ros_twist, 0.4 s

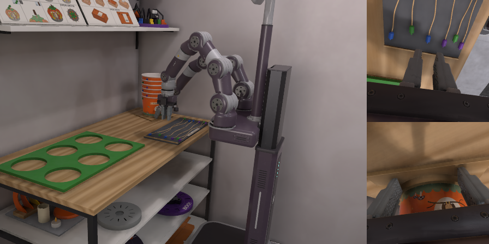R 598 -255 25, 48 -15 -87, 31 95 0, 94. L 397 90 125, 0 1 -100, -100 1 0, 22. Base. Camera -361 1661 628, 37 -88 -29, -91 -40 6

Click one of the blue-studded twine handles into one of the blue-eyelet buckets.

right_twist: {linear: {x: 0.002, y: 0.017, z: 0.007}, angular: {x: 0.00, y: 0.00, z: 0.00}}
right_gripper: {position: 0.094}
left_twist: {linear: {x: 0.001, y: -0.002, z: 0.000}, angular: {x: 0.00, y: 0.00, z: 0.00}}
left_gripper: {position: 0.022}
cmd_vel: {linear: {x: 0.000, y: 0.000}, angular: {z: 0.000}}
